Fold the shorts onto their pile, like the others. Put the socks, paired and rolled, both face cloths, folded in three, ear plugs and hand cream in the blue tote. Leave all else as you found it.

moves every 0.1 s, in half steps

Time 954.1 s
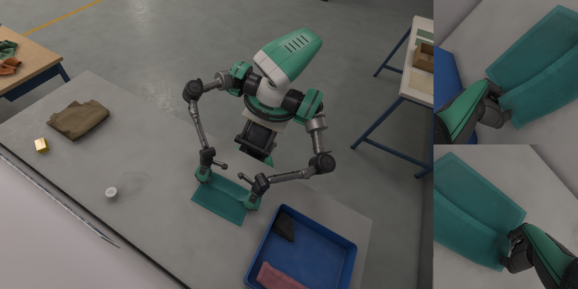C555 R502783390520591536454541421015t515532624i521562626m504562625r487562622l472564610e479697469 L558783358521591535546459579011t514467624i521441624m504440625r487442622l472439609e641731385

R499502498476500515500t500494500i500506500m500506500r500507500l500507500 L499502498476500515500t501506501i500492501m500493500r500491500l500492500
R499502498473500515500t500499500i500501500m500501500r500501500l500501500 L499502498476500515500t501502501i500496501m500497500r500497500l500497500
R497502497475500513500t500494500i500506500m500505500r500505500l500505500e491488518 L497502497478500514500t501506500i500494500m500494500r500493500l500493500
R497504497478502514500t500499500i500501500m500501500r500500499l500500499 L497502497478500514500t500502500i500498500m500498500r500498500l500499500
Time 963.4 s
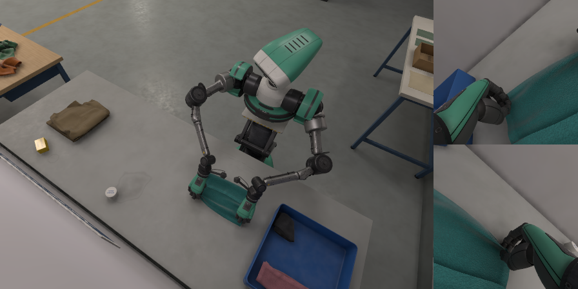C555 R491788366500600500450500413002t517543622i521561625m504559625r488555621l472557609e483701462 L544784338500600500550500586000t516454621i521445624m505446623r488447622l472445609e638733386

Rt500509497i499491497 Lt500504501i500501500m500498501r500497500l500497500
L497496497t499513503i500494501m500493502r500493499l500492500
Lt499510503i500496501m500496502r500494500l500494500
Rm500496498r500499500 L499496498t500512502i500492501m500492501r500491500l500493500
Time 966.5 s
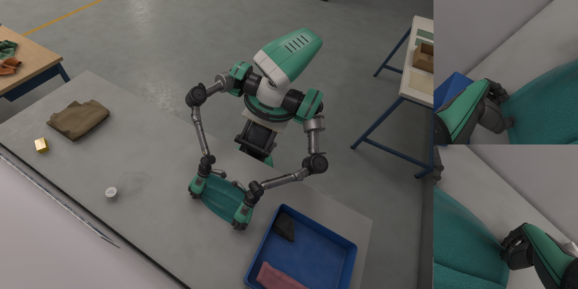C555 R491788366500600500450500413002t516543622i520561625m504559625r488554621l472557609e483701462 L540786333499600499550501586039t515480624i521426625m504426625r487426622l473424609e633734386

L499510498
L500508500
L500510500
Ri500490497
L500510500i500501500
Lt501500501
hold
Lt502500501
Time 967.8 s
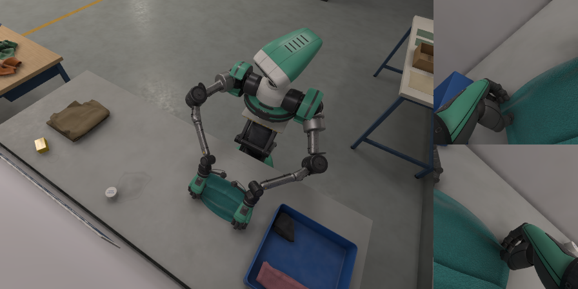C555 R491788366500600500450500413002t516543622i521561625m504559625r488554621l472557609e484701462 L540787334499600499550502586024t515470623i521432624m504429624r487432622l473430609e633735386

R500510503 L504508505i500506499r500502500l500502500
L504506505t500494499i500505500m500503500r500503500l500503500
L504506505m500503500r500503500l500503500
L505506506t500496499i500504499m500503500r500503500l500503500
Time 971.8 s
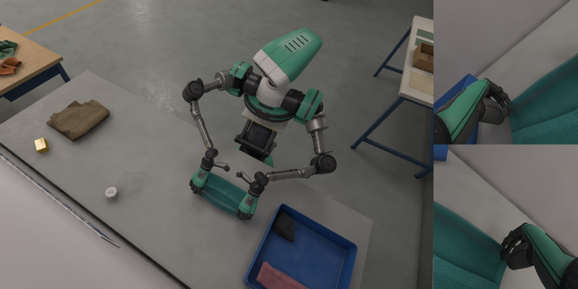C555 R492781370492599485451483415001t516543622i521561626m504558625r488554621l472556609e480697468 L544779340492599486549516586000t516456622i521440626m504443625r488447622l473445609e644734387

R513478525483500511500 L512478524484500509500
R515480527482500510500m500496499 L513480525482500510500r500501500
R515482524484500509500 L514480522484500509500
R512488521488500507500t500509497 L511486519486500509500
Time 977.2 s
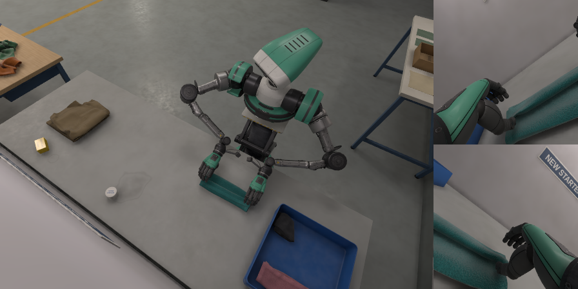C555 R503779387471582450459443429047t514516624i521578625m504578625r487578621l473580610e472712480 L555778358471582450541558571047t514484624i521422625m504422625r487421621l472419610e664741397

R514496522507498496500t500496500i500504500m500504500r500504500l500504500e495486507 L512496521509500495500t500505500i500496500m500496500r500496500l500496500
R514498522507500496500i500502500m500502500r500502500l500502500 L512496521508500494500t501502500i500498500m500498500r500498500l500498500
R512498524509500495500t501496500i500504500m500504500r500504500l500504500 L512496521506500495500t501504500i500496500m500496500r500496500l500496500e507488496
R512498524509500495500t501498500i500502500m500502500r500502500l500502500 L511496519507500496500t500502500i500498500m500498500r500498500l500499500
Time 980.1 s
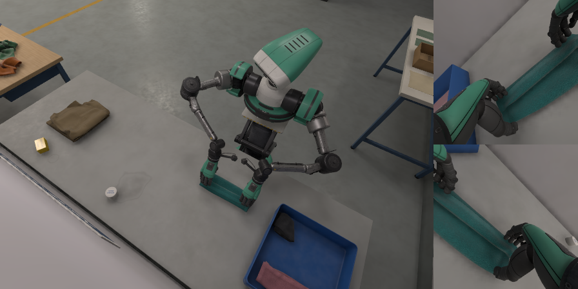C555 R507779387507599514458515410064t515507624i521587625m504587625r487587621l472589609e476698474 L553778363509599512557485581064t515493624i521414625m504413625r487413621l473412610e649732387

R502520496516498494500 L494520500514502488500
R502516499512498495500 L496516501511502491500
R502510499507498496500 L500510500506500495500
R503504503 L503504503
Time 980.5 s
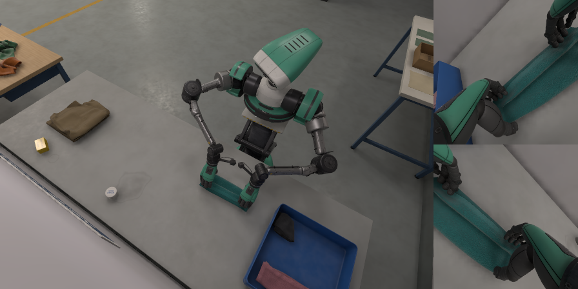C555 R508783386510597523460525412064t515507624i521587625m504587625r487587621l472589609e477700470 L552781363515597521557474578064t515493624i521414625m504413625r487413621l473412610e644733386

R504500507502500499500 L505500506e506494498
R505500512 L507500512
R507500518e495492510 L511500517
R510500521 L515500521
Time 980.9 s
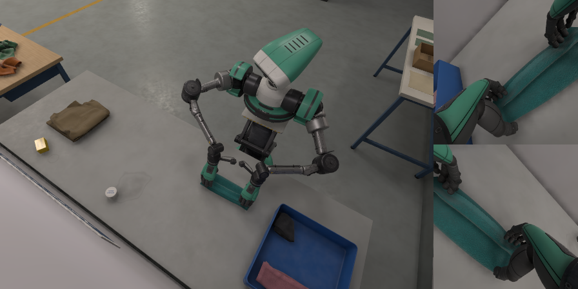C555 R509783389511597524461526412064t515507624i521587625m504587625r487587621l472589609e477700472 L554781365515597520557475578064t515493624i521413625m504413625r487413621l473412610e646732386

R509500524i499500501 L515500521
R511500525 L514500520
R509500524 L513500518
R508500522i500499500 L513498515m500501500
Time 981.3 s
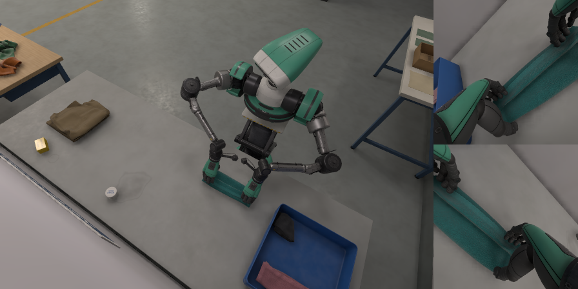C555 R511783394511597523461526412065t515507624i521587626m504587625r487587621l472589609e475699474 L557781370515597520557475578064t515493624i521413625m504413625r487413621l473412610e650732387

R508498522 L513498515
R509496524 L512496514
R509494524501500502500 L510494512502500499500
R511494522 L509492514
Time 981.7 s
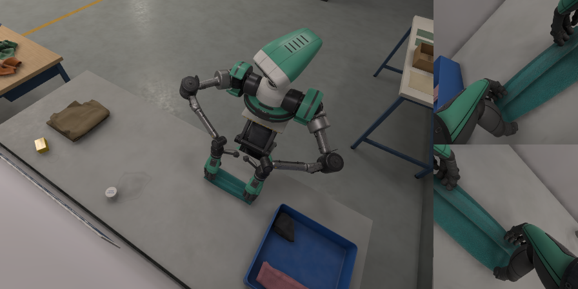C555 R513782399511597524461526412065t515507624i521587626m504587625r487587621l472589609e474699477 L559781373515597521557474578064t515493624i521413625m504414625r487413621l473412610e652732388

R510494521i500499499 L510492515
R509494524e496490511 L513494518498500501500
R511492525497500500500 L514492520
R511492522496500501500i500501500 L514492520497500503500
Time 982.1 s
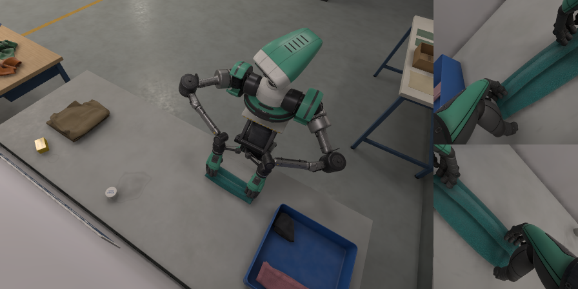C555 R515780403510597523461525412064t515507624i521586625m504587625r487587621l472589609e473697480 L562779376515597520557475579064t515493624i521413625m504414625r487413621l473412610e655731388

R506490516494500502500 L510490515495500504500
R502486506490500506500 L504486507491500508500
R500484500485500507500 L500482500486502509500m500499500
R497484497484500509500 L497482497485500510500
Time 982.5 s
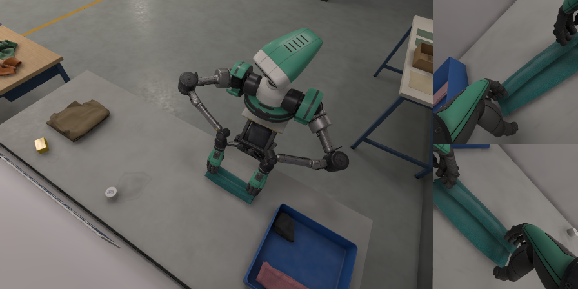C555 R516778405507599515460517410064t515507624i521586625m504587625r487587621l472589609e471696483 L563776378510599513558483580064t515493624i521413625m504414625r487413621l473412610e659731389

R499484496485500507500 L497484497488500510500
R500490497 L499490498492500506500
R499496498496500501500
hold
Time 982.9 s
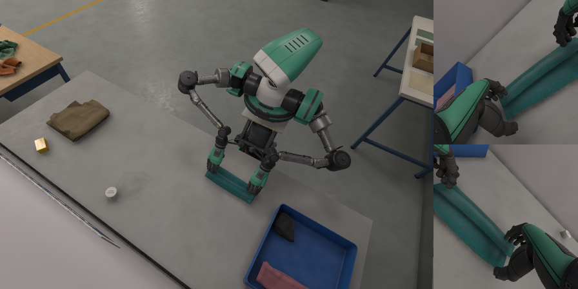C555 R516776404504600508459509409064t515507624i521586625m504587625r487587621l472589609e471696484 L562774377505600507559492581065t515493624i521413625m504413625r487413621l473412610e661730390

R500502500500500500500
Rt500502500i500498500m500497500r500498500l500499500 L500500500t500498500i500503500m500503500r500503500l500500499
R500500497t500505500i500497500m500499500l500498500 L497500497t500495500m500501500l500501500
R498498494t500502500m500498500r500498500l500500499 L495500494t500498500i500502500m500502500r500502500l500499499
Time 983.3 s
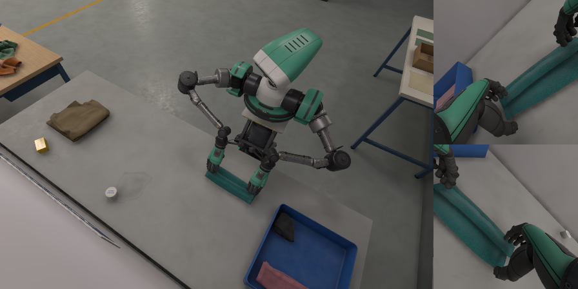C555 R516776404503600508459509409061t515509624i521585625m504585625r487586621l473587610e471696484 L562774377505600507559491581061t515491624i521416625m504415625r487415621l473415610e660730390

R495500491t500502500i500498500r500496500l500497500 L492500491t500498500i500501500r500503500l499501499
R495500488502500499500t500507500i500495500m500497500r500494500l500495500 L493500488t500493500i500504500m500503500r500505500l499503499
R497500487t500504500m500495500r500496500 L491502486502500499500t500496500i500505500m500505500l499498499
R497500487t500504500i500495500m500495500r500495500l500496500 L490502488t500496500i500505500m500505500r500505500l499499498
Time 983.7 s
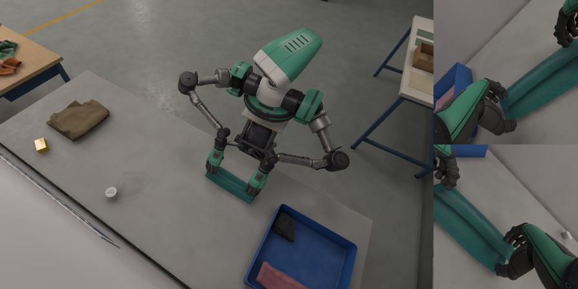C555 R515776401504600509459510409052t515514624i521580625m504582625r487580622l473582609e471697483 L560775374506600508559491581052t515485624i521419625m504418625r487420621l473418610e659731389

R494502487502500499500t500503500i500496500m500495500l500497500 L488502486502500499500t500498500i500504500m500505500l500500499
R494502487i500499500m500499500r500495500l500495500e505492490 L490500485t500497500i500501500m500501500r500505500l500506499
R493502485503500500500t500508499i500496500m500498500e507494486 L490502485502500499500t500491499i500504499m500502499l500506500
R496502485503500500500t500503500i500496500m500495500r500496500e505498488 L490502485t500497500i500505500m500505500r500504500l500503500
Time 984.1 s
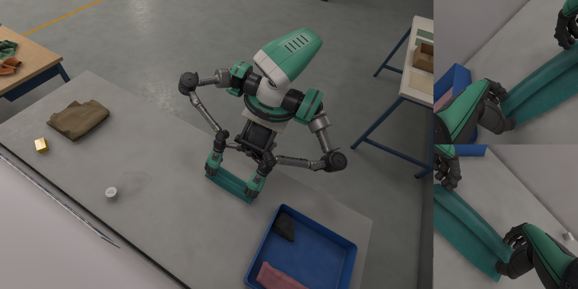C555 R513777398504599510460511409044t515518624i521577625m504578625r487575622l473577609e472696481 L558775371506599509559489580044t515481624i521423625m504422625r487425621l473422609e656731389

R496502485502500499500t500504500i500496500r500497500l500497500 L490504485502500499500t500497500r500503500l500504500
R493502485502500499500t500503500i500496500m500495500r500495500l500496500 L488504486503500497500t500498500i500503500m500504500r500505500l500505500
R494504487503500497500i500496500m500495500l500496500 L490502488t500497500i500504500m500505500l500505500e485494494
R495504488503500497500t500501500i501500500m500499500r500496500l500495500 L491502486502500499500t500497500i500504500m500505500r500505500l500505500
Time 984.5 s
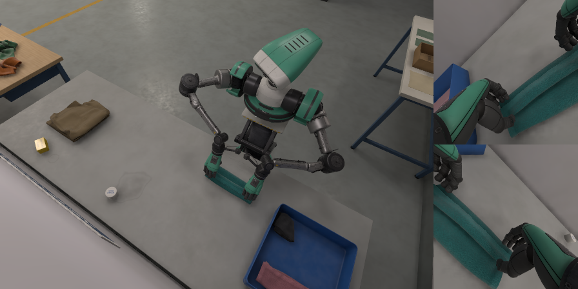C555 R512778395506599512460513410033t515523624i521571625m504572625r487570622l473573609e473696479 L556776368508599511558487580034t515477624i521428625m504428625r487430621l473427609e652731388

R495504488504500499500t500506499i500497499m500498499r500497500 L491504486503500497500t500497500i500504500m500505500l500504500
R495504488t500503500i500496500m500495500r500496500l500497500 L491506489t500497500i500504500m500505500r500504500l500505500
R497504490503500497500t500503500i500497500m500495500r500496500l500496500 L492504491503500497500t500497500i500504500m500505500r500503500
R496504493503500497500t500502501i500498501m500496501r500496500l500495500 L494504492504500499500t500497500i500504500m500505500r500504500l500504500
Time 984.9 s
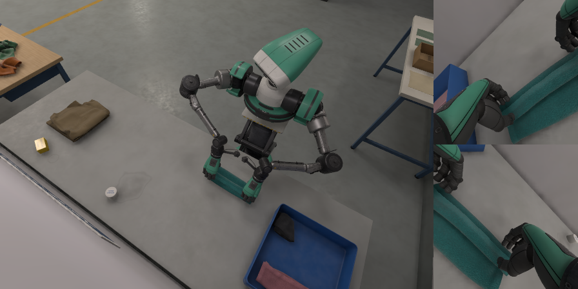C555 R511779393507599515460516410026t515527624i521567625m504567625r487566622l473569609e474697477 L554777366510599513558484580025t515474624i521434625m504434625r487435621l473432609e649731387

R498508494506500498500i500497500m500496500 L495508494506500498500t500496500i500504500
R498512494507500496500t499503500i500496500m500495500r500497500l500497500 L498512494506500495500t500496500i500504500m500503500r500503500l500503500
R496516493512500495500t499505500i500495500 L496516493509500492500t500496500
R496520493513500494500i500496500m500496500r500497500l500497500 L495520494511500491500t499496500i500503500m500503500r500503500l500503500
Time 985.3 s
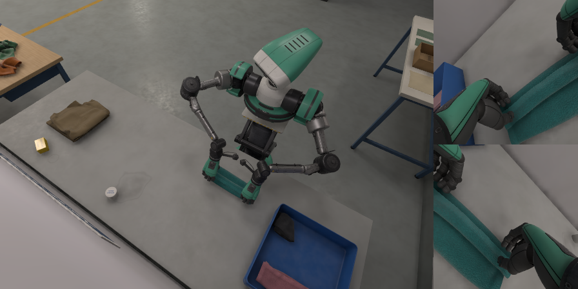C555 R510781392509597521460523411018t515530624i521563625m504562625r488562622l473564609e476698474 L553780364514597518558477579016t516470624i521438625m504438625r487438621l473436609e646732386

R499522493513500494500t500504500i500496500 L495524494514500491500t499496500
R499522496513500494500t501504499i500498500r500497500l500497500 L496522495512500493500t500497499r500503500l500503500
R499516496510500494500t501509497i500496499m500497499r500494500l500495500 L497518497509498492500t500499500i500502500m500502500
R500512497507500496500t500501500i500499500m500499500r500498500l500498500 L499512498506500495500t500498500i500501500m500501500r500504500l500505500
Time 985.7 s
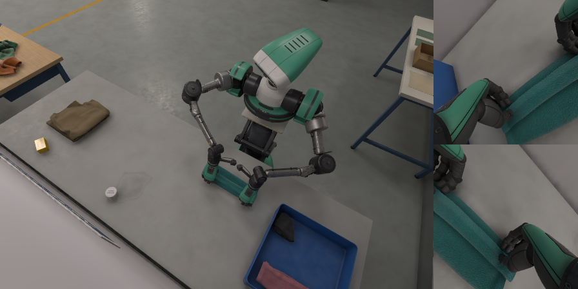C555 R510786391514594530461533414008t515536623i521559625m504559625r487558622l473560609e478701470 L552784364519594527555467576010t515466624i521441625m504441625r487441622l473439609e641733386

R499506498504500499500t500504499i500498499m500499499r500497500l500497500 L500508500503500497500t501492498i500504499m500502499r500504500
R500502500t501508497i500495498m500498499r500498500l500498500 Lt502485495i500507497m500503498r500504500l500504500
Rt501514495i499493497m500496498l500497500 Lt502485495i500507498m500503499
Rt501511496i499494498m500497499
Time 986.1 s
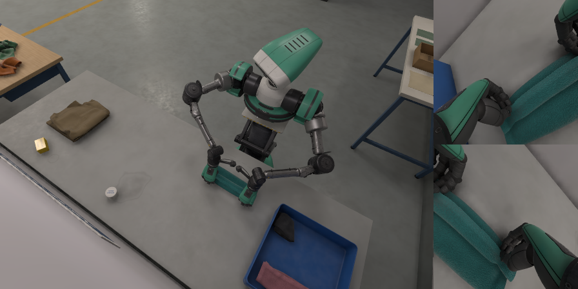C555 R510787391514594532462535415000t516542621i521556624m504556624r487555622l473557609e478702469 L552785364521594528555465576000t516458622i521445624m504445623r487446622l473444609e640733386

Rr500499500 Lr500501500l500501500
Ri500496499 Lt501496498m500501500r500502500l500502500
Rr500499500 Lt501498500i499503499
Lt500499500
Rt501504499i500497499m500498500 Lt500500501i500502500m500500501
R498502501497500500500t500500501i500498500m500499500r500501500l500501500 L501502502498500501500t500503501i500500499m500498501r500498500l500498500
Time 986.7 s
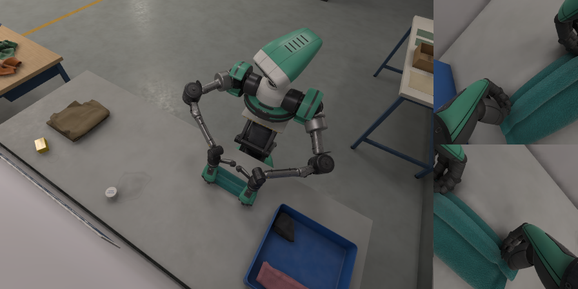C555 R510787391514594532462535415000t516545621i521555624m504556624r487554622l473556609e478702469 L552785364521594528555465576000t515456622i521446624m504446624r487448621l473446609e640733386

R500502503496500501500t500492503i500504501m500504501r500506500l500506500e498492504 L503502503497500503500t500508502i500496500m500495501r500493500l500494500
R501502504494500502500t499487503i500506501m500506501r500508500l499508500 L503502503495500504500t500511502i500493501m500493501r500492500l500493500
R503502503493500504500t499488503i500506501l500506500 L504502502494500505500t500510502r500493500l500493500
R501502504493500504500t499486502i500508501m500507501r500506500l500506500 L505502503494500505500t500512502i500491502m499491502r500492500l500493500
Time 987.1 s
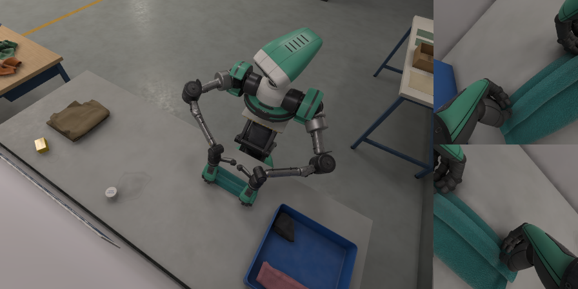C555 R510787391513595528461531413008t515536624i521559624m504559624r487560622l472563609e477701470 L553785364518595525556469577007t515464624i521443624m505442624r488441621l473439609e643733387

R501502504494500502500m500507501r500503500l500503500 L504502505493500504500i500491502m499492502r500493501
R502502506493500504500t500488501i500510501m500510501r500505500l500505500 L504504505493500504500t500511500i500488501m499489501r500491501l500495500
R502502506493500504500r500503500l500502500 L505504503494500505500t500506500i500491501m500492501l500498500
R502502506493500504500t501491500i501511501m500510501r500505500l500505500 L505504503494500505500t500508499i501488500m500489501r500492500l500495500
